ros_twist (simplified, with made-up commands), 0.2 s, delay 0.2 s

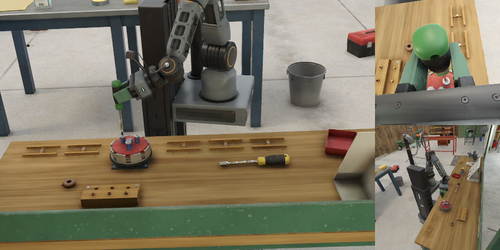R -201 -383 1042, -88 -26 -39, -29 96 1, 33. Base. Camera 357 -1747 1740, -21 84 -49, 98 22 -4

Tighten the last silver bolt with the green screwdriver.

twist: {linear: {x: 0.002, y: -0.004, z: 0.000}, angular: {x: -0.01, y: 0.00, z: -0.67}}
gripper: {position: 0.000}
cmd_vel: {linear: {x: 0.000, y: 0.000}, angular: {z: 0.00}}
